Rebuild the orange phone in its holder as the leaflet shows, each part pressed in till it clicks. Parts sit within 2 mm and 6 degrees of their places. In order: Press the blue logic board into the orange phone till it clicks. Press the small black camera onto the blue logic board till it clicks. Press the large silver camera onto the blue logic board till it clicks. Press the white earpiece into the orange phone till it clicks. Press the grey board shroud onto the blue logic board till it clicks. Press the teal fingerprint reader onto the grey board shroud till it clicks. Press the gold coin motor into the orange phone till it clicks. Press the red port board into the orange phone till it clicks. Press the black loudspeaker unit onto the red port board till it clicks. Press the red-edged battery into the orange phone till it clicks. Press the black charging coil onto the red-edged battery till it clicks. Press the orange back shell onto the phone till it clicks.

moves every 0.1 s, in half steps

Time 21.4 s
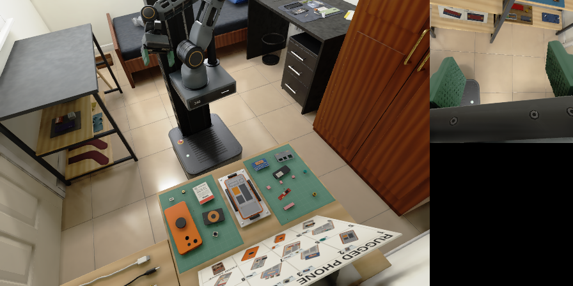C551 R434622454516559421420460454094e498583538

hold
B504500501
B514500502
B527500505
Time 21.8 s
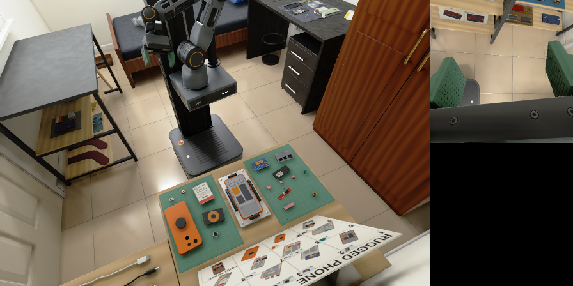C551 R436621451517559421421460454094e499583536

B540500507
B551500510
B559501511
B563501512
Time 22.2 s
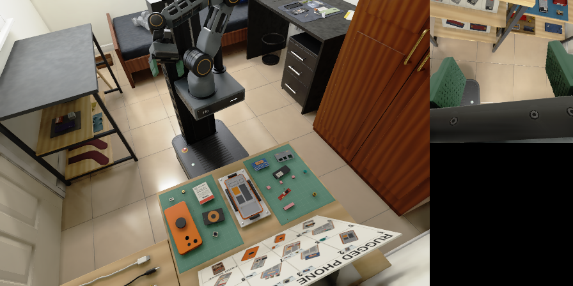C551 R449621431519559421422460452094e508583520

B564501511
B562501510
B556501510
B547500507
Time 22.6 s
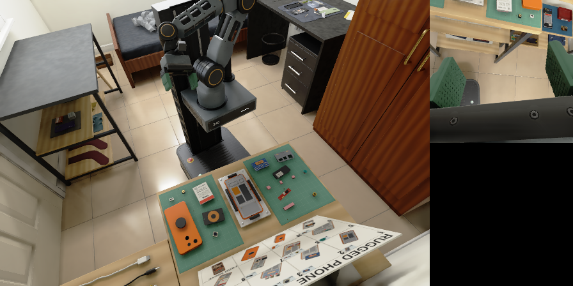C551 R463622409521559422424460449094e520583499

B536500505
B523500504
hold
hold
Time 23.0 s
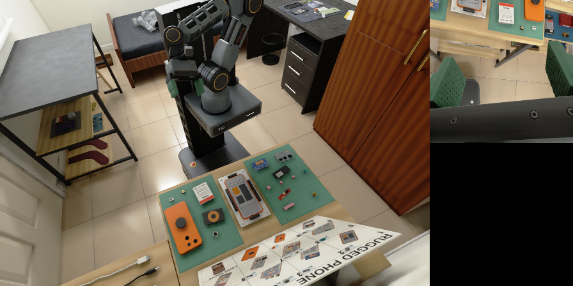C551 R468622402522559422424460449094e525583491

hold
hold
hold
hold
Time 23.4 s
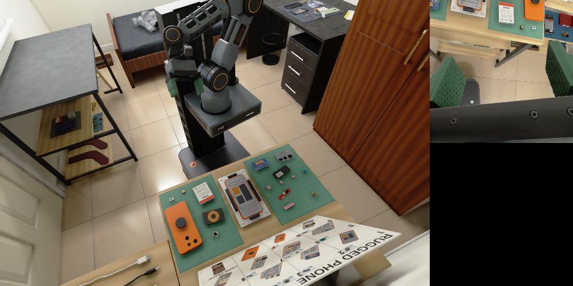C551 R468621402522559422424460449094e525583491

hold
R499498496
R488488483501502497500
R477478465502502493500
R464468440503504491500
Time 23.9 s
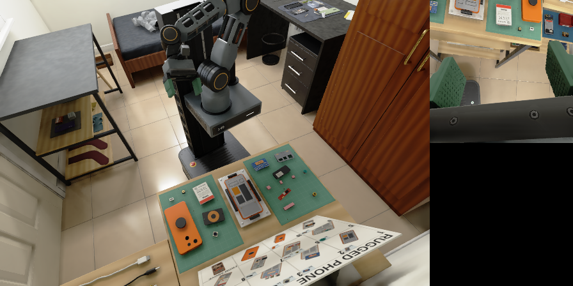C551 R465619399523559422423462449094e521580489

R462464420502506487460
R472468406502506485460
R489474399503508482460
R515480401502510480460
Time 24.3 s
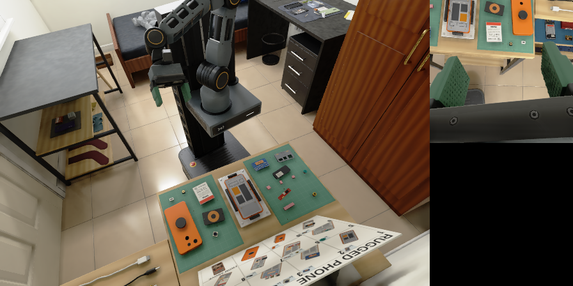C551 R460613380526558423417472451080e503571481

R540484408502510479460
R563484421499510477460
R578486435499510477460
R586486452499508477460
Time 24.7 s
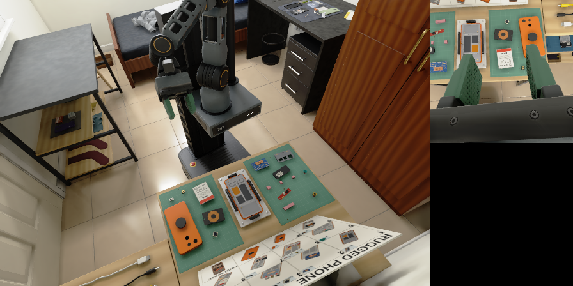C551 R471610363529555422411487457048e494569477

R585486463499508477460
R570488476498506482461
R552492486500504485500
R527496493
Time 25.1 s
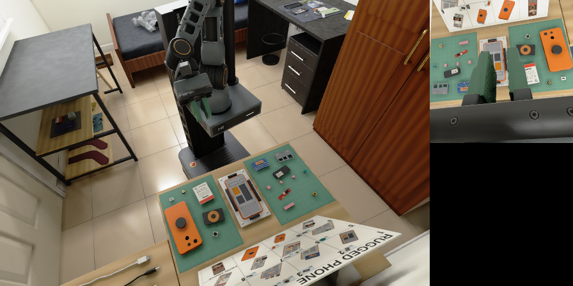C551 R486608357533551420408499461012e491569478

R510498499
hold
hold
hold
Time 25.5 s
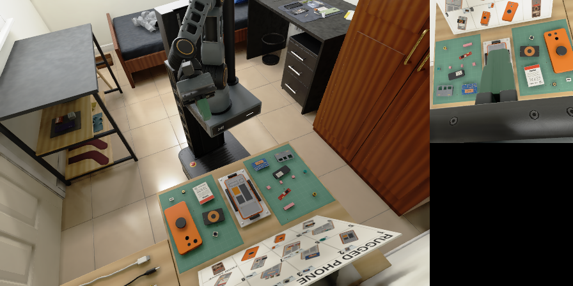C551 R487607357533550420408500461000e491569478

R499510498e500510500
R500526500e500526500
R500542500e500540500
R500550500e500544500
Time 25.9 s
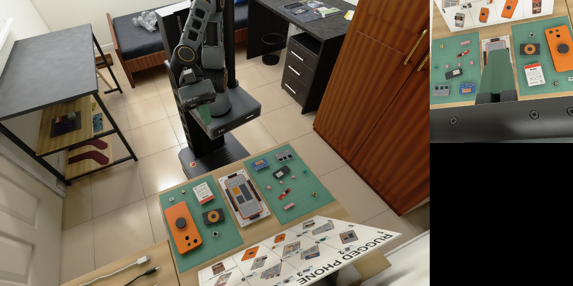C551 R487614357533550420408500461000e491574478

R500552500e499544498
R500548500e500542500
R500536500e500542500
R500518500e501532502
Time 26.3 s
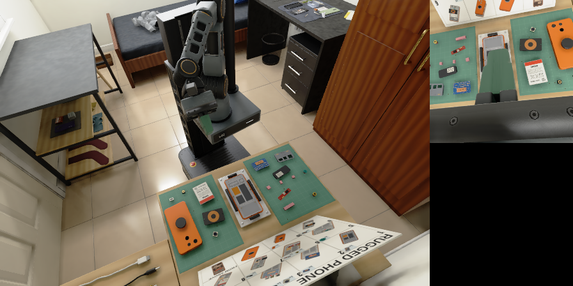C551 R487623357533550420408500461000e491583478

R500504500
hold
hold
hold
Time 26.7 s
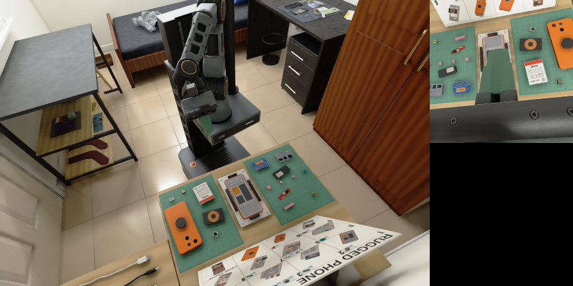C551 R487623357533550420408500461000e491584478

R514518504500500500540
R528534508502500499540
R546554513506500500540
R555566514513500500540
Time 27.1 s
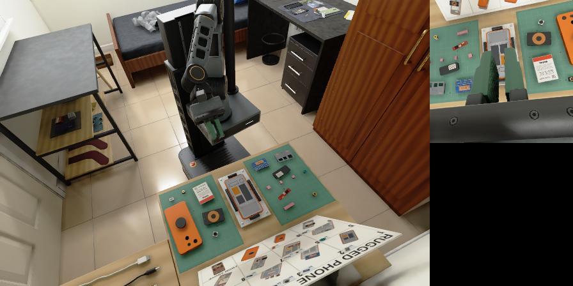C551 R494631358533553422408501462016e490585479

R562574516517502501534
R564576517517504501500
R564578517513506502500
R564578517510506505500
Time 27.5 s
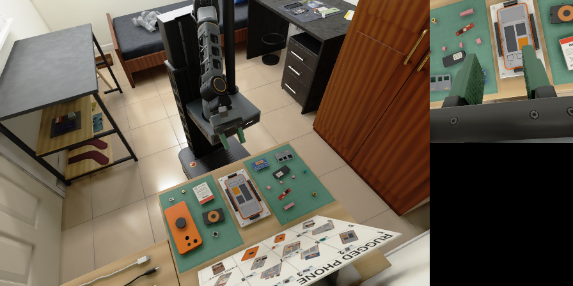C551 R508647362530561427406504465045e486584477

R564576517508506506500
R565574519506504505500
R565576519506502505500
R563576520506500505500
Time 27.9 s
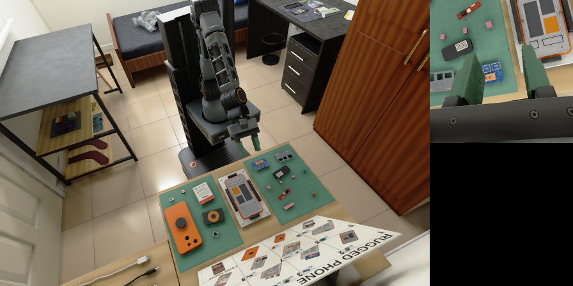C551 R522663365525565429405502468045e485583469

R560572517506496505500
R553566515506494505500
R535554510505496503500
R517538507
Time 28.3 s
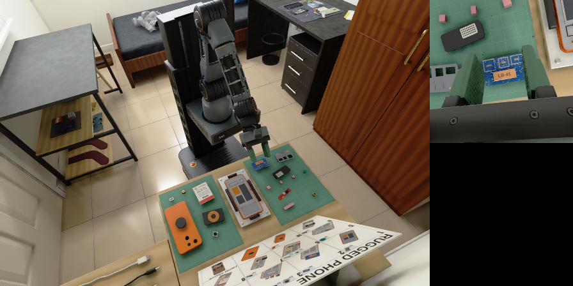C551 R531677368525569432406500466045e490583457

R505518503
R503506501
hold
R500500500500498500500
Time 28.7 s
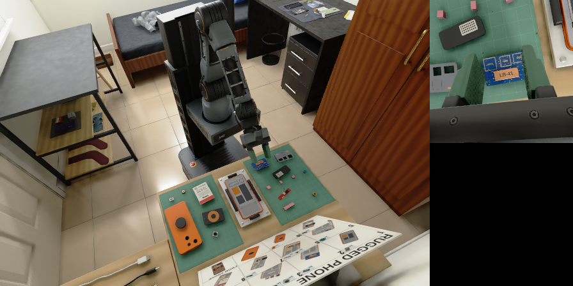C551 R531678368525569432406501466045e491583455

hold
hold
hold
R500512500500500500497
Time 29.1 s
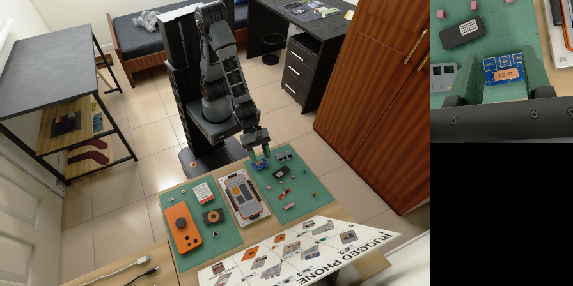C551 R531678368526569432406500465045e491583455

R499524498497500499500
R501526497
R500520500
R501512502
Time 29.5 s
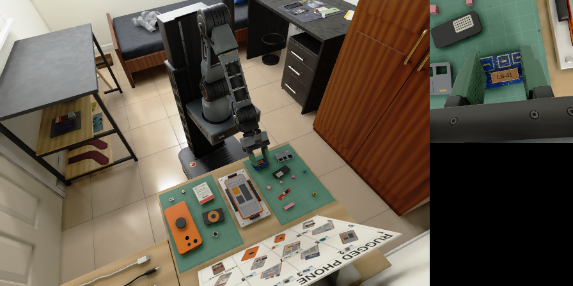C551 R531683368526568431406501465042e493584451

hold
hold
R500498500500500500460
R500500500500500500460
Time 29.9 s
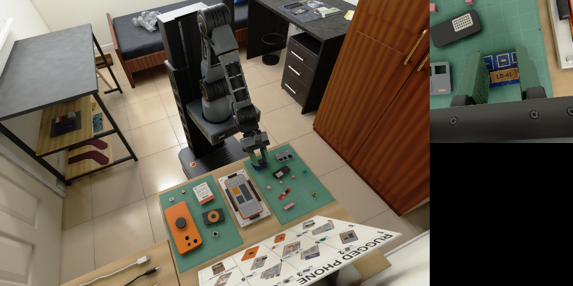C551 R531683368526568431406501465033e494584451

R500500500500500500467
hold
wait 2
R498478492500502500500
R495460485499502503500
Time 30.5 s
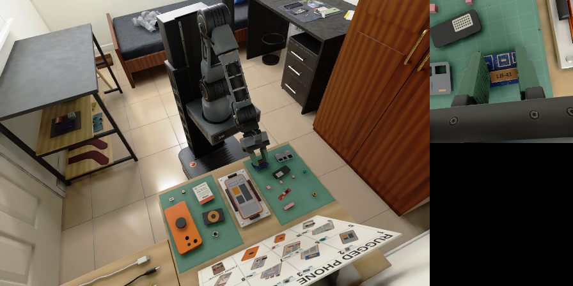C551 R531682367526568431406501466032e493584452

R489462466499504504500
R483480447502506508500
R477494426504504507500
R474498416506500505500
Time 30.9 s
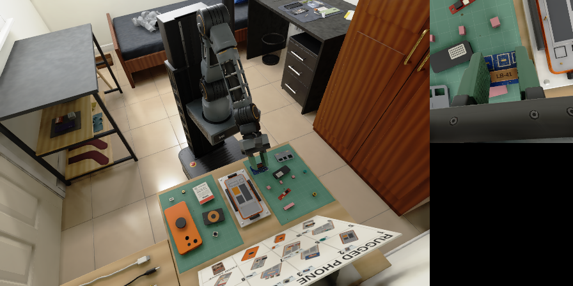C551 R528677357521570431405497468032e493584449

R470500405507496502500
R468500399506494498500
R468500405501492496500
R472498419494492494500
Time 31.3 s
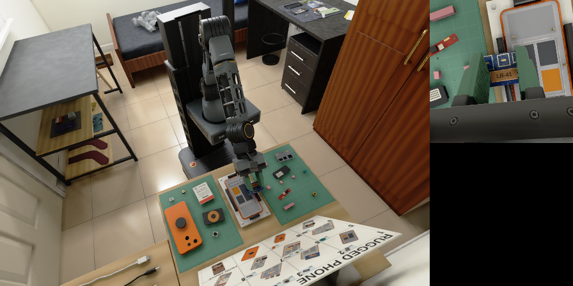C551 R522677339523573435406498465032e494589435

R477500428489494493500
R480504435490496495500
R486514454
R491520478497500499500
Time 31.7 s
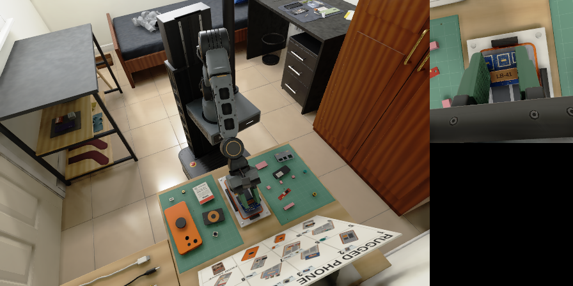C551 R517678324529568432408500461032e493593425

R498516492
hold
hold
hold
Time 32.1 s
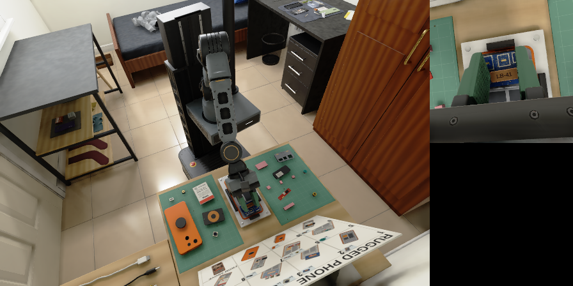C551 R516680323529567432408500462032e493594423

R500502500500504500500
R500504500501508502500
R503506501
R501506502
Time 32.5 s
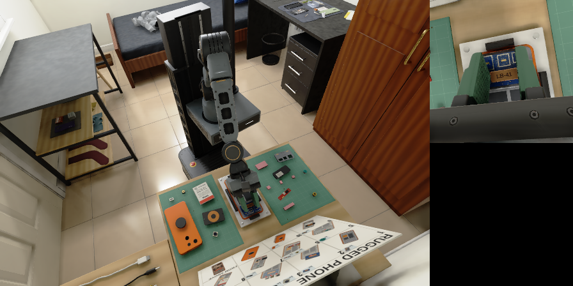C551 R517681323526568431406500465032e494594423

R500506500
R500506500
R502508499
R499512498
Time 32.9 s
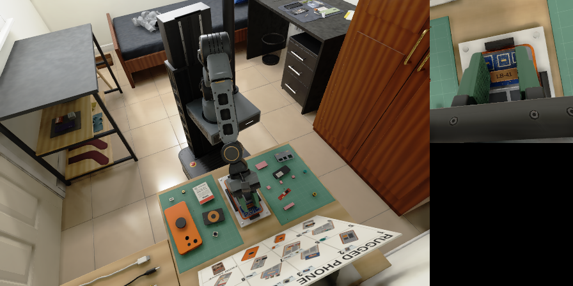C551 R517682323526567431406500465032e494595423

R501516497
R501518497
hold
hold
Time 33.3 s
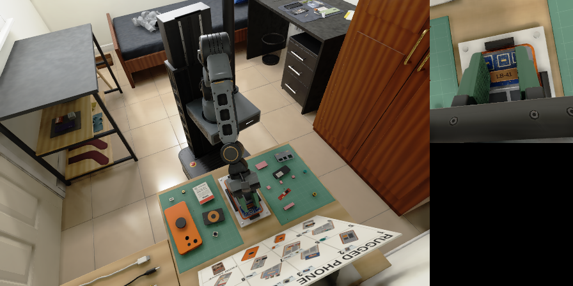C551 R517682323526567430406500465032e494595422

R499510498
R500504500
R500500500
R500496500
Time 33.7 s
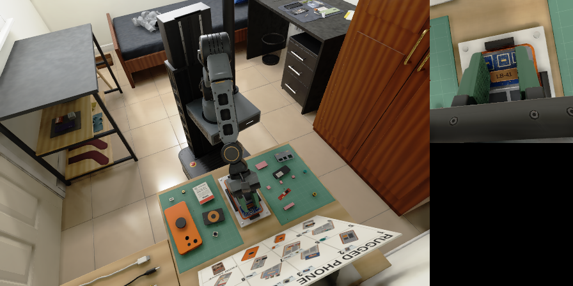C551 R517682323526568431406500465032e494595423

hold
R500496500
hold
hold
R500502500
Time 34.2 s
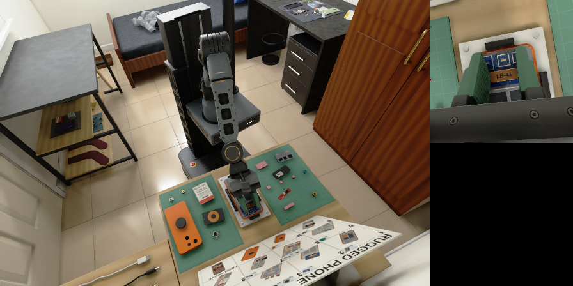C551 R517681323526568431406500465032e494594423

R500506500500502500510
R500506500500502500506
R501502502500500500500
hold
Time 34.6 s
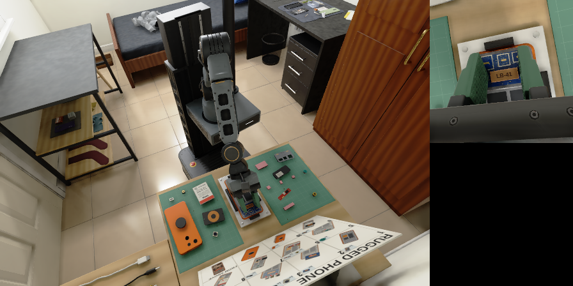C551 R517682323525568431406500466041e494595423

R500500500
hold
hold
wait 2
R498484501
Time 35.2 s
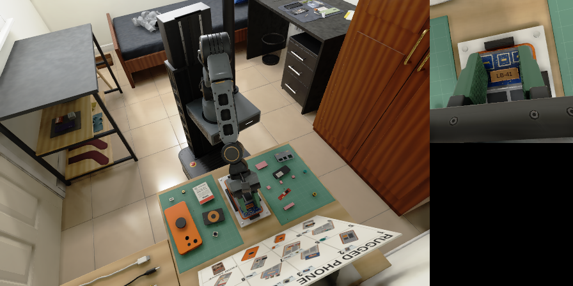C551 R517682323525568431406500465038e494595423

R492470502500500500496
R469464510
R444470516500502500500
R421480523
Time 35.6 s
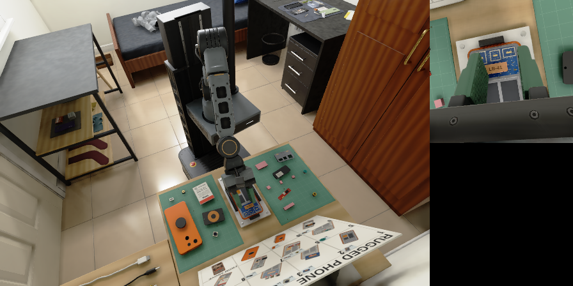C551 R511676325525568431406500466034e491592428

R408492527500504500500
R402500529499506498500
R402500529499506498500
R404500528498504501500
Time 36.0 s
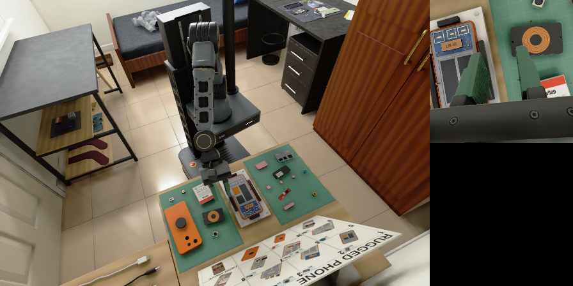C551 R491675331524567430405500469034e485589433

R403498526498504501500
R403500526500506500500
R404500528500506500500
R408500527500504500500
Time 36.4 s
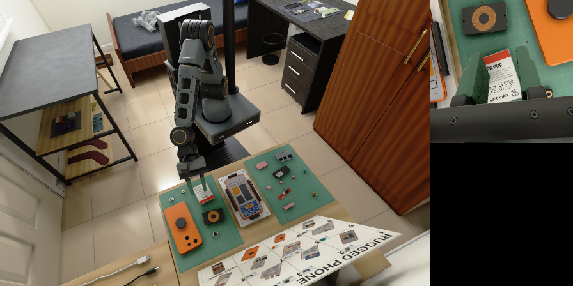C551 R470674337521566428404500472034e479588436

R417504524
R442512516500502500500
R469520508
R489516504
